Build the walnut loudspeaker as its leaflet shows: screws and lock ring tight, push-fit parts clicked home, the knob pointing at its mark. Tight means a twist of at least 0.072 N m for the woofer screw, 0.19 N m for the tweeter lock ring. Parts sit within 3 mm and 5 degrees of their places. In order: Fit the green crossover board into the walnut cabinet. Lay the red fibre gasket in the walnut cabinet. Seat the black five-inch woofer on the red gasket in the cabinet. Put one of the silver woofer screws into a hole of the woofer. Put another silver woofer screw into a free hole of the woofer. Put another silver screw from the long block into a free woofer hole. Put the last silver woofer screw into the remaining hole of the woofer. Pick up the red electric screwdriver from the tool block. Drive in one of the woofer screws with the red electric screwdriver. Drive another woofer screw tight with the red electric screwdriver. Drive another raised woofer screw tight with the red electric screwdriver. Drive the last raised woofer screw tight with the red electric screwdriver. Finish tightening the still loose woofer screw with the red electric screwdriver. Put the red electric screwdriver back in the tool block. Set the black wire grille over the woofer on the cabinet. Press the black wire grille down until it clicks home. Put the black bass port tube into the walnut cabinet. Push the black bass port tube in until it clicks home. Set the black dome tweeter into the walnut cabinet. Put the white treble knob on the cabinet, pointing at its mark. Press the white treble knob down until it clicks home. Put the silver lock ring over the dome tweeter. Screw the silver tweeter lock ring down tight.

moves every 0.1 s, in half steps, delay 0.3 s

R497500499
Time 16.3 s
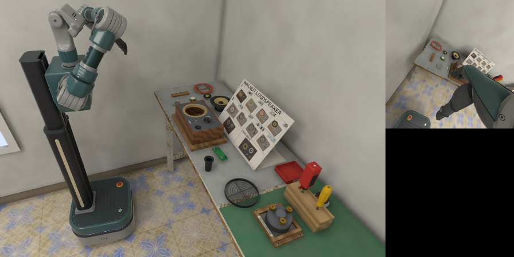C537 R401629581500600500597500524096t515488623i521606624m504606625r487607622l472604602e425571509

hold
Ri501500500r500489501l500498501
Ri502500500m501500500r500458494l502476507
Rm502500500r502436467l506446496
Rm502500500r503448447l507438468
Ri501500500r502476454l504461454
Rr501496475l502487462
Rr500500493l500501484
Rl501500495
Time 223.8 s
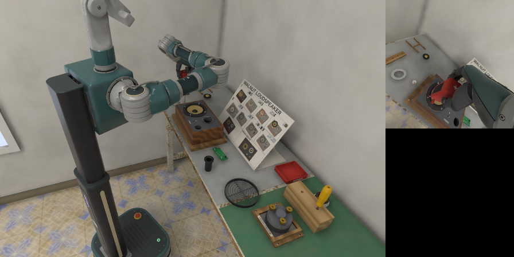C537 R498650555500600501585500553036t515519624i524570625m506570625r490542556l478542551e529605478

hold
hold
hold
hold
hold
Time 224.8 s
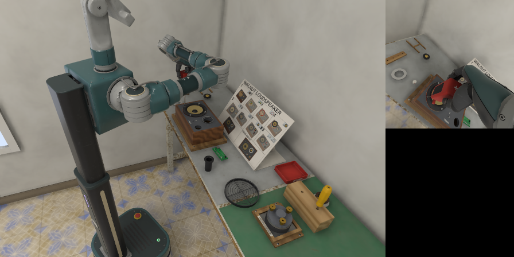C537 R497650555500600501585500553036t511520624i524569625m506571625r490542556l478542551e529605478

Rt513532491m499482493
hold
Rt516532491
hold
Rt518532491m498481493
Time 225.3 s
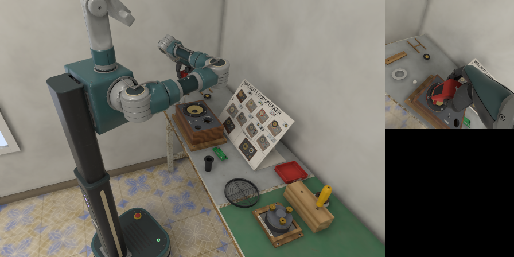C537 R497650556500600501584499554036t509520624i524569625m507572625r490542556l478542551e529605478

hold
Rt520532491
hold
Rt521533490
hold
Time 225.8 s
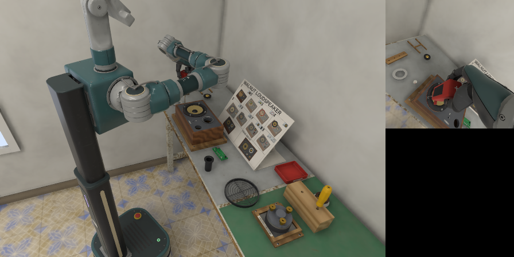C537 R497650556500600501584499555035t508520624i524568625m508572625r490542556l478542551e529605478

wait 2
R499504498498502501500
R499500498498496501500
R501500496500486500500
R501500496500480500500
R501500496500476500500
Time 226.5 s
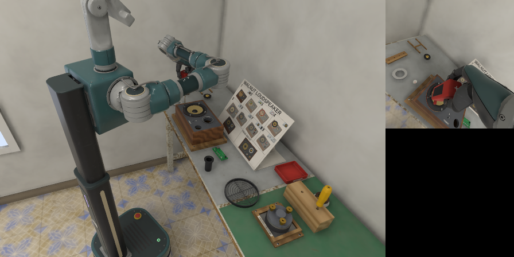C537 R497650555500600501583500556036t509519624i524568625m508572625r490542556l478542551e529605477

R501500496499476498500t517533490i497486496m497481493
R501500497499486498500
R499500498
Rm499484494
R497500499500504500500
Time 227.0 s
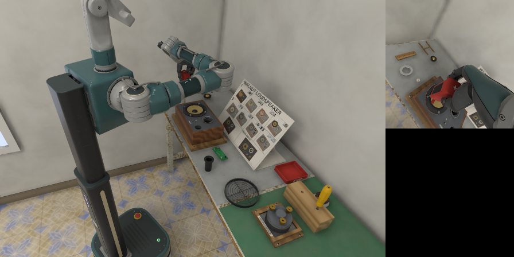C537 R498650555500600500570500571036t517519624i524570626m507571625r490542556l478542551e533606472

hold
R497494499
R497482499t511533490
R498472501
R496462501
R496458499t500532490m500485494
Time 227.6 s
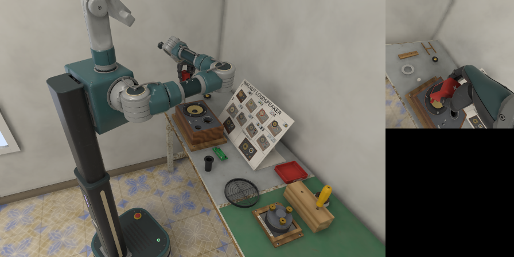C537 R498650554500600500568500573036t518519625i524570626m506570625r490542556l478542551e533606471

hold
R493474498
hold
hold
hold
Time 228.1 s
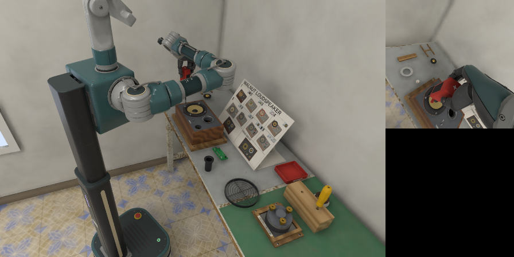C537 R498644554501600501569499573036t517520625i523571626m507571625r490542556l478542551e533604471

hold
hold
hold
R513498508500506500500e501494497
R536496517500514500500
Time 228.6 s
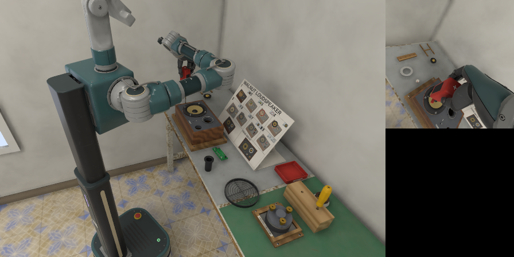C537 R498644554500600500569500572036t516520625i523571626m507571625r490542556l478542551e533603472

R554494525500520500500
R559494530500522500500
R561494529500524500500
R556496527500522500500
R540506518502516499500
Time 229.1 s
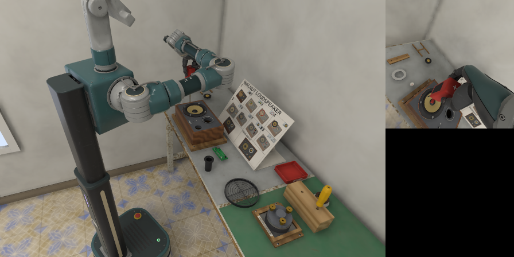C537 R506644558500600500576500565036t516520625i523571626m507571625r490542556l478542551e533603472

R523516511502510499500
R508514504
hold
hold
R496496499499500498500
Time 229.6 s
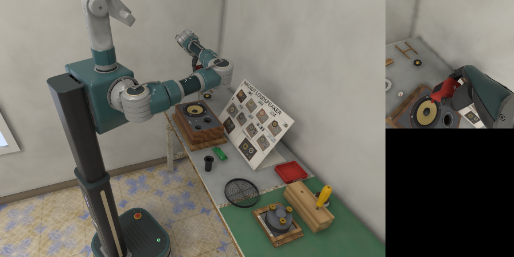C537 R518646563499600500585500553036t516520625i523571626m507571625r490542556l478542551e532604474

hold
hold
Rt503531490i499484495m499485495
hold
hold
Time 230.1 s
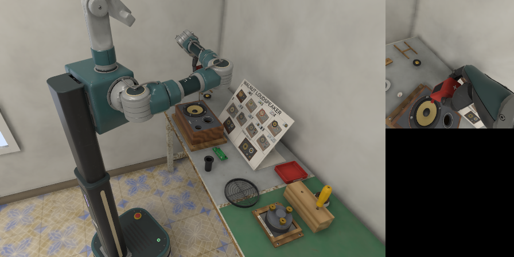C537 R518646563500600500585500553036t516520625i523571626m507571625r490542556l478542551e531604474

R496504501e500500500
R496510501e499502503
R496512501e499506503
R496512501e500506500
R496510501
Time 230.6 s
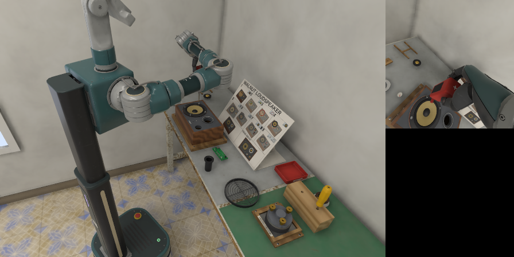C537 R518647563500600500585500553036t517520625i524571626m506571625r490542556l478542551e531604474

R496514499
R497514499
hold
hold
hold
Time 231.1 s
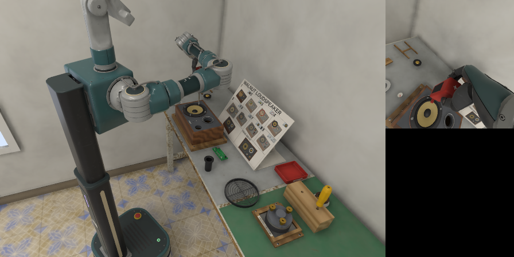C537 R518649564501600501585499553036t517519624i524570625m506570625r490542556l478542551e531605474

hold
hold
R497514499
hold
hold
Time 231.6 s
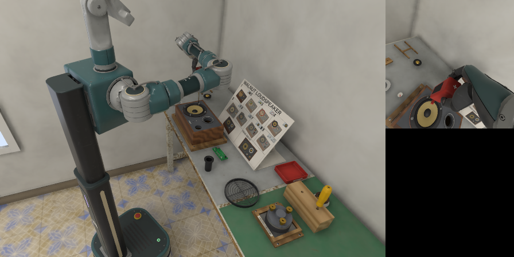C537 R518649564500600500585500553036t517519624i524570625m506570625r490542556l478542551e531605474

hold
hold
hold
hold
hold
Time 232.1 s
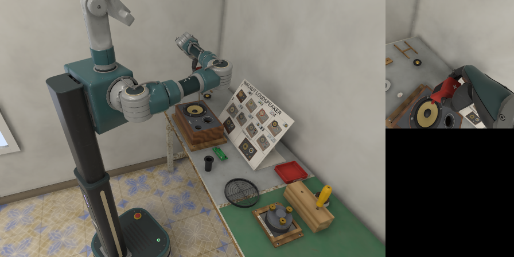C537 R518649564500600501585499553036t517519624i524570625m506570625r490542556l478542551e531605474

hold
hold
R496512499
hold
R497512499
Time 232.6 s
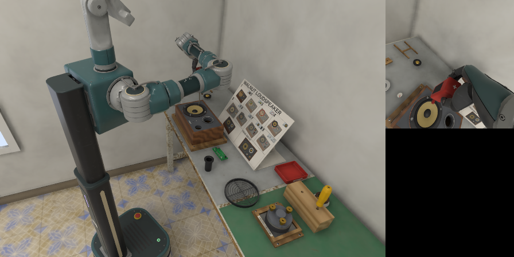C537 R518649564500600501585499553036t517519624i524570625m506570625r490542556l478542551e531605474

hold
hold
hold
Rt504532491
R497512499
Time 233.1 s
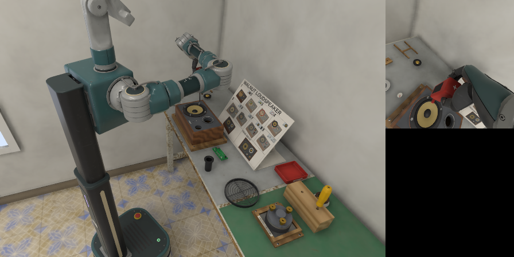C537 R518649564501600501585499553036t517519624i524570625m506570625r490542556l478542551e531605474

hold
hold
hold
hold
hold
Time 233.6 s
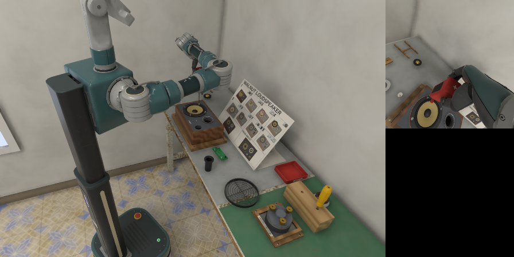C537 R518649564500600501585500553036t518519624i524570625m506570625r490542556l478542551e531605474

hold
hold
hold
R497514499
Rt501532491
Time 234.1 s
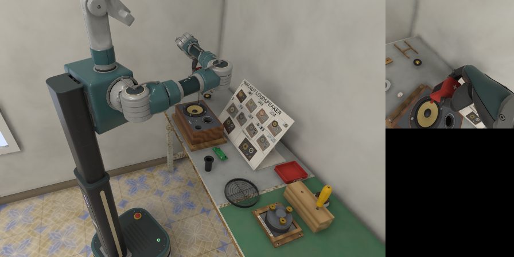C537 R518649564500600501585500553036t518519624i524570625m506570625r490542556l478542551e531605474

hold
hold
hold
hold
hold
